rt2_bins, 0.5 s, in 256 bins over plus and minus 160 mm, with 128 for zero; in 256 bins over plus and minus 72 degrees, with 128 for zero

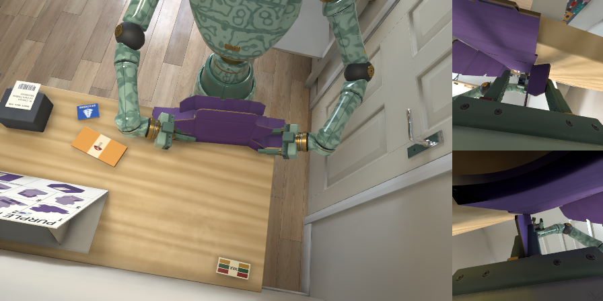R 524 -55 36, -18 92 -34, -98 -17 6, 3. L 476 188 44, 3 -89 -46, 100 6 -5, 62. Base. Camera 933 38 948, -40 3 -92, -21 97 13

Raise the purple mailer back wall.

0 128 128 128 128 130 128 255 133 123 131 125 131 135 204 128 128 128
